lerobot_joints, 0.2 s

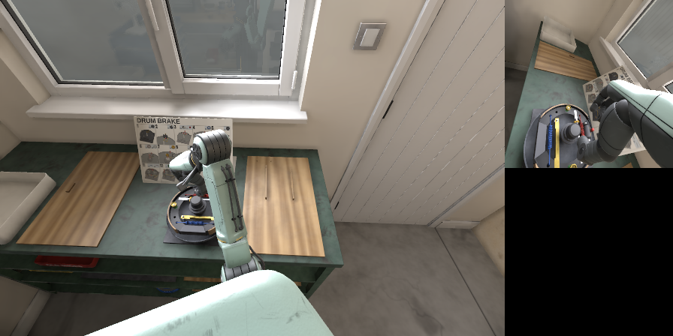R joints -88 29 118 22 -113 -19, 15 544 238, 0 0 -100, -53 85 0, 38, tips 19 17 139, 20 95 140, 8 53 90, -14 49 80. Torso joints 625. Base. Head 70 48. Camera 57 74 804, 23 63 -74, 94 -34 0
{"j1.pos": -87.8, "j2.pos": 29.1, "j3.pos": 117.8, "j4.pos": 21.7, "j5.pos": -113.3, "j6.pos": -19.2, "grip.pos": 33, "thumb_x.pos": 19.3, "thumb_y.pos": 16.6, "thumb_z.pos": 138.9, "index_x.pos": 19.8, "index_y.pos": 95.4, "index_z.pos": 140.1, "middle_x.pos": 8.3, "middle_y.pos": 52.5, "middle_z.pos": 89.8, "ring_x.pos": -13.6, "ring_y.pos": 48.5, "ring_z.pos": 79.6, "t1.pos": 625.0, "forward.pos": 0.0, "left.pos": 0.0, "turn_left.pos": 0.0, "pan.pos": 70.0, "tilt.pos": 48.0}

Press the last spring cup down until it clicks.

{"done": true}
